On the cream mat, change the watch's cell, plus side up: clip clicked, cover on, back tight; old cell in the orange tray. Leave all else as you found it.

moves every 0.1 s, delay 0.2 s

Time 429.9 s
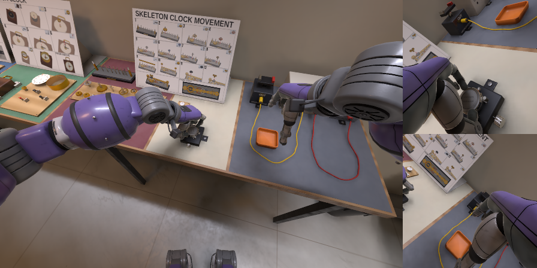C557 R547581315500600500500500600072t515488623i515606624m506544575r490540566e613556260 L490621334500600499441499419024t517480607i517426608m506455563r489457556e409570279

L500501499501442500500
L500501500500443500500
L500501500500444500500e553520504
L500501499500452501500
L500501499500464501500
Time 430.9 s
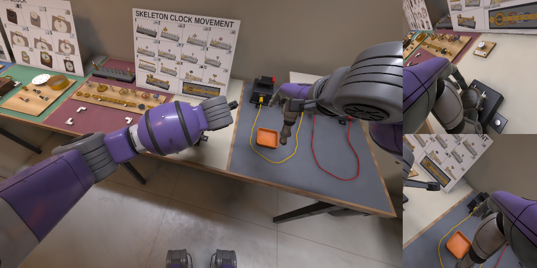C557 R547581315500600500500500600072t515488623i515606624m506544575r490540566e613556260 L491621333500600501577500436024t517480607i517426608m506455563r489457556e440578287

L499501500499445500500e535466519
L499501500499448500500e531479510
L499501500499466500500
hold
L499502499500497500500
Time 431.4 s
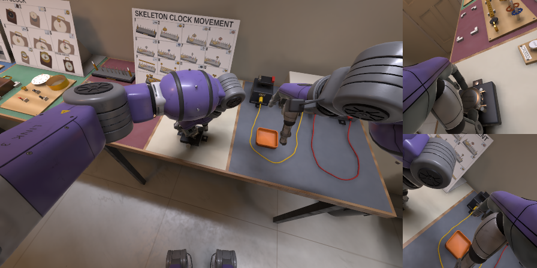C557 R547581315500600500500500600072t515488623i515606624m506544575r490540566e613556260 L491621333500600500599500516024t517480607i517426608m506455563r489457556e453557300

hold
hold
Lt501487496i502514495
L499501500500502501500t500495499i500505499
L499499500500509501500t500501500i500499500
L499498500500519500500t500501500i500498500e490492503
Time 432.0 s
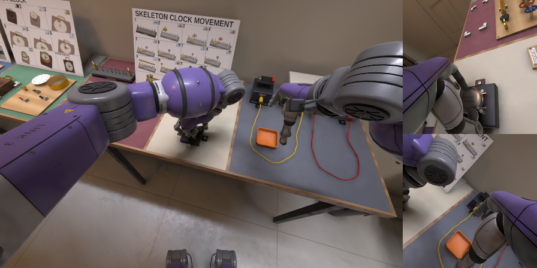C557 R547581315500600500500500600072t515488623i515606624m506544575r490540566e613556260 L491621333500600500598500520024t517480607i517426608m506455563r489457556e455557301

L499498500500534499500t499502500i500497500
L499499501500546500500t498503500i500497500
L499500500500552500500t499503500m500501503r500501502e471483505
L499499500500552500500m500500506r500501505
L499500500500552500500i499500500m500500506r501501505
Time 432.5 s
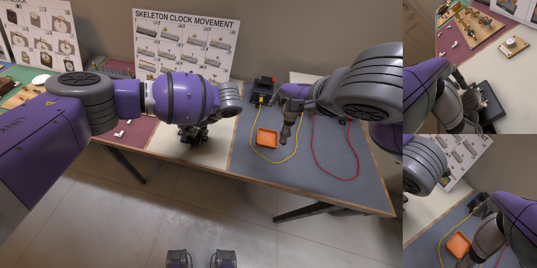C557 R547581315500600500500500600072t515488623i515606624m506544575r490540566e613556260 L490621334500600500594500466029t516483607i517423608m506455563r489457556e448553302

L500500501500552500500t500499500i499500500m500500506r501501506e465479498
L500500501500553500500m500501505r500501505
L500499501499553500500m500501504r500501504e462477493
L500500500499553499500
L500499501500552499500r500500501e467478490
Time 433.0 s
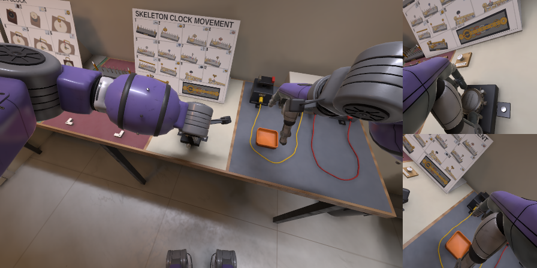C557 R547581315500600500500500600072t515488623i515606624m506544575r490540566e613556260 L490621334499600500515500401029t516484607i516423608m506457573r490460565e426540301

L500500501500553499500m500500501
L500500502499551499500
L500500502499548499500
L501500501499545499500e520463508
L501499501500536499500
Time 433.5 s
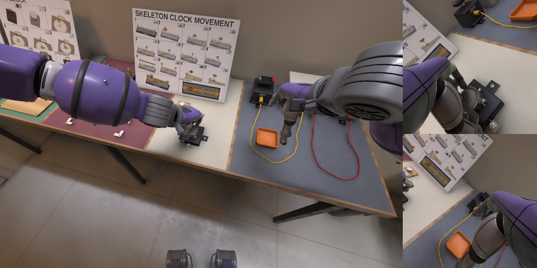C557 R547581315500600500500500600072t515488623i515606624m506544575r490540566e613556260 L490621333499600500434499425029t516483607i516422608m506457574r490460566e416530298

L500497504501519499500
L500498504
hold
L500500501500500500500
hold
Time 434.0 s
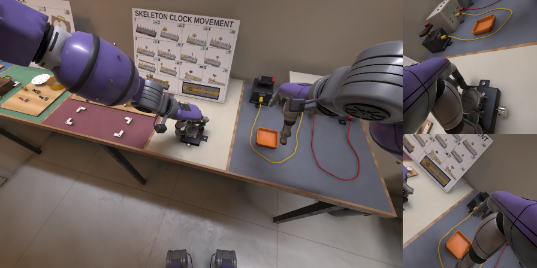C557 R547580315500600500500500600072t515488623i515606624m506544575r490540566e613556260 L490620334500600500409500458029t516483607i516422608m506457574r490460566e427515301

hold
hold
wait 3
Le498502499
Le496504499
Re500499500 Le485513497
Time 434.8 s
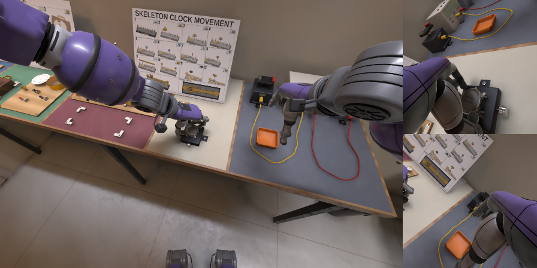C557 R547581315500600500500500600072t515488623i515606624m506544575r490540566e613556260 L490620334500600500409500458029t516483607i516422608m506457574r490460566e427515301

Le477521494
Le474527492
Le476530491
Le477533489
Le480533488
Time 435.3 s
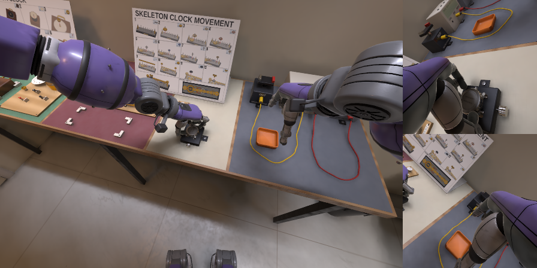C557 R547581315500600500500500600072t515488623i515606624m506544575r490540566e613556260 L491620334500600500409500458029t516483607i516422608m506457574r490460566e419523299

Le484533488
Le487532488
Le490532488
Le492531487
Le496522491
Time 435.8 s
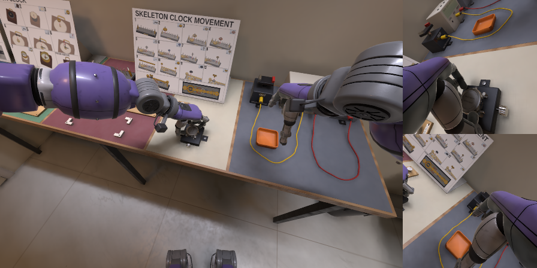C557 R547581315500600500500500600072t515488623i515606624m506544575r490540566e613556260 L490620334500600500409500458029t516483607i516423608m506457574r490460566e409540293

hold
hold
hold
L500500500500501500500
L500500500500502500500
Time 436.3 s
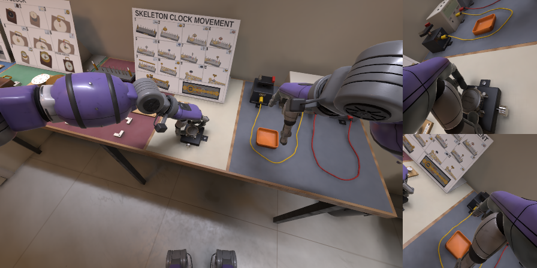C557 R547580314500600500500500600072t515488623i515606624m506544575r490540566e613556260 L490620334500600500409500458029t516483607i516423608m506457574r490460566e407549289

L501500500500509500500
L501500501500517500500
L500500501500528501500
L500500500500536501500
L501500500500541500500
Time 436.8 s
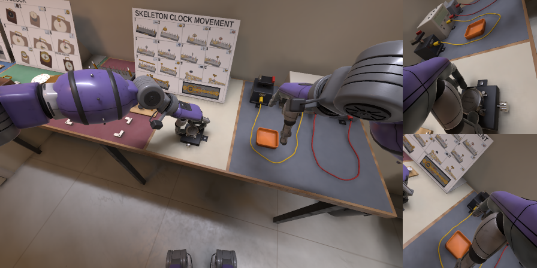C557 R547580314500600500500500600072t515488623i515606624m506544575r490540566e613556260 L490620334499600501402499482029t516483607i516423608m506457574r490460566e410549291

L502500500499547500500
L502500500499550500500
L501500499500551500500e549500519
L500500499500550501500
L500500500500551501500
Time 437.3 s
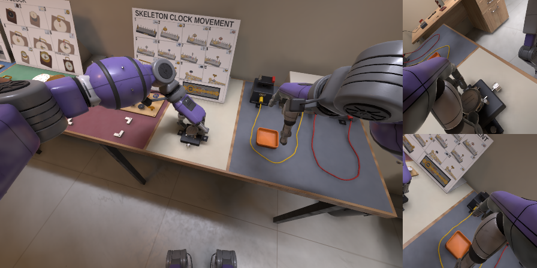C557 R547580314500600500500500600072t515488623i515606624m506544575r490540566e613556260 L491620334500600500415500553029t516483607i516423608m506457574r490460566e423553296

L500502500500545501500
L500503500501532502500
L499503500501519502500
L499502501500508501500
L500501501500502501500
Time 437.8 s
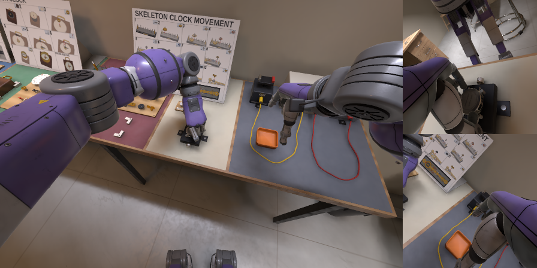C557 R547581315500600500500500600072t515488623i515606624m506544575r490540566e613556260 L491621333500600500476500597029t516483607i516423608m506457574r490460566e449552302

hold
L500500500
Lt501494499i501505500
hold
Li501505500
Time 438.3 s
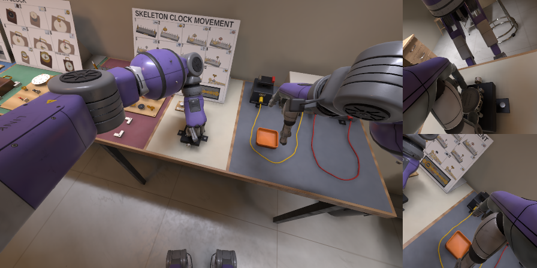C557 R547581315500600500500500600072t515488623i515606624m506544575r490540566e613556260 L491621334499600500478500597027t516482607i516424608m506457574r490460566e450552302

Lt500500499i500501499
Lt500497499i500504498m500500498r500500499
Lt500495499i501506498m500500497r500500497
L500500500500496500500t500494499m500500497
L500500500500488500500t500494499m500500497r500500497e486498500
L499500500501474500500t500493499i500506499m500500497r500500497
L499501501501459500500m500500497
L499501501500450499500m500500497r500500497e445505488
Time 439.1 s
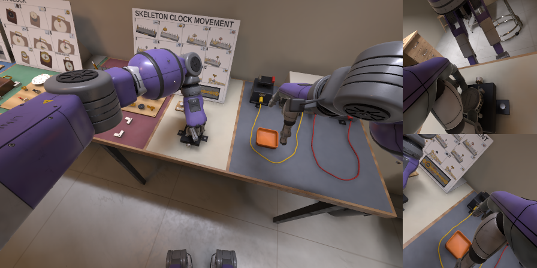C557 R547581315500600500500500600072t515488623i515606624m506544575r490540566e613556260 L491621334499600500470499595024t516481606i517426607m506457571r490460563e448552302

L499501501500445499500
L499501501500445499500i501506498m500500497r500499497
L498501501501447499500e453495480
L498501500501450499500t501494498m500500497r500499498
L498501500500457499500
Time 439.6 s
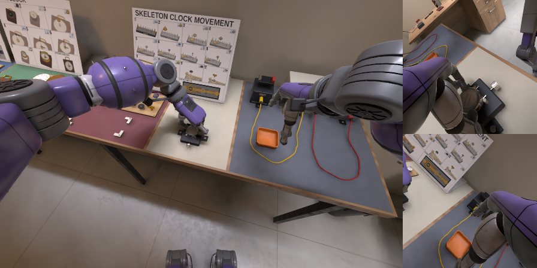C557 R547580314500600500500500600072t515488623i515606624m506544575r490540566e613556260 L491621334498600500408498539024t516480607i516426608m506457566r490459558e422553296

L499501500500461499500
L499501499500464499500m500499499r500499499e485501490
L499501499501463499500e489516487
L499501499501461500500
L499501499501457500500
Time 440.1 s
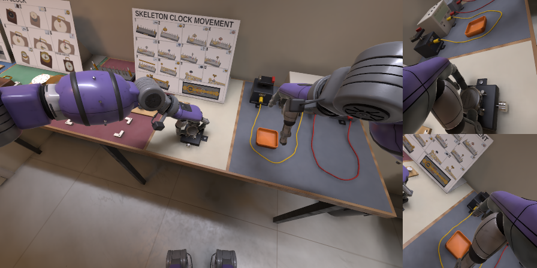C557 R547581315500600500500500600072t515488623i515606624m506544575r490540566e613556260 L490621334499600500408499462024t516480606i516426607m506456563r490458556e408550290

L500501500501451500500
L500501500501447500500
L499501500501445500500e531530502
L500501500501444500500
L500501500501444501500e547524507
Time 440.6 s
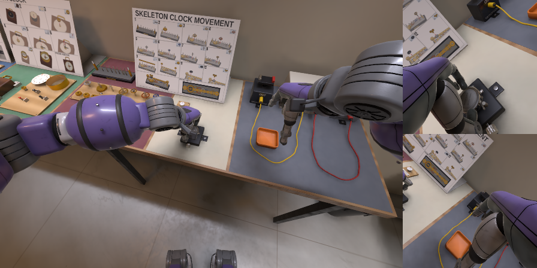C557 R547580315500600500500500600072t515488623i515606624m506544575r490540566e613556260 L490621334500600500465499406024t516480606i517425607m506456563r490457556e411564285

L500501500501445501500
L500501500501445501500
L501501499500449501500e544494517
L501501499499456501500e532463532
L500501500500460501500e527455531
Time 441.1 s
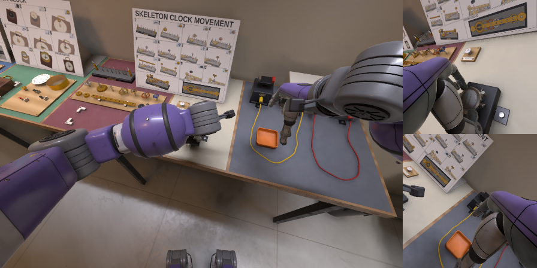C557 R547581315500600500500500600072t515488623i515606624m506544575r490540566e613556260 L490621334501600501561500421024t516480606i517426607m506456563r490457556e434576287

L499500500500472501500e520471518
hold
L499500500499497501500
hold
hold
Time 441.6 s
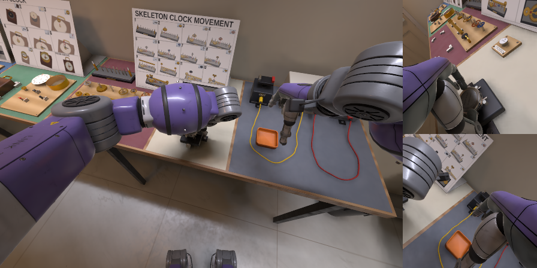C557 R547581315500600500500500600072t515488623i515606624m506544575r490540566e613556260 L490621333500600501594500466024t517480606i517426607m506456563r490457556e446562298

L499501500500501500500t501495500e499496502
L499500500500503500500t500498500i500502500e498492504
L499499500500509500500t500501500i500499500e493488505
L498497499500518500500t498501500
L498497500499533500500t498502500i500498500
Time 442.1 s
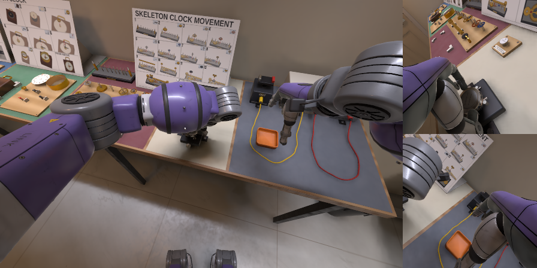C557 R547581315500600500500500600072t515488623i515606624m506544575r490540566e613556260 L490621333500600501593501463025t517481606i516426607m506456563r490457556e445559299

L499499501499545500500i500498500e467482502
L499500501500552500500t501501500m500501504r500501503
L499500501500553500500t501501500m500501507r500501505
L500499501500553500500m500501507r500501506
L500499502500552500500m500500506r500501506
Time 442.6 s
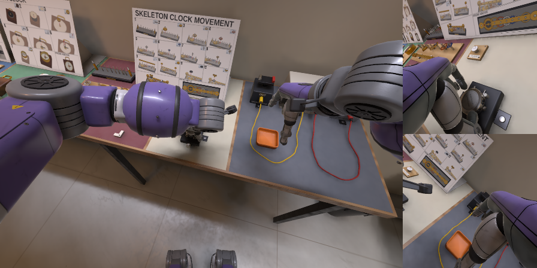C557 R547580314500600500500500600072t515488623i515606624m506544575r490540566e613556260 L490620333499600500546501411028t516483606i517423607m506456565r490458557e428551299

L500500501499553500500m500500504r500501505e464478489
L500500501499553499500m500500503
L501499502499553499500i499499500e481470495
L501500501499551499500r500500501
L501499502500540499500e512460510
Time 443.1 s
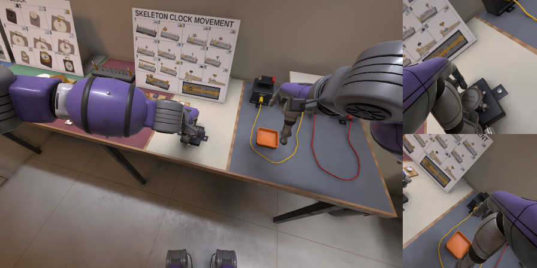C557 R547580315500600500500500600072t515488623i515606624m506544575r490540566e613556260 L490620334498600500462499408028t516483607i517423607m506457573r490460565e413542295

L502499502500529499500
L502499501499523499500
L500498502500515499500
L499497505
hold
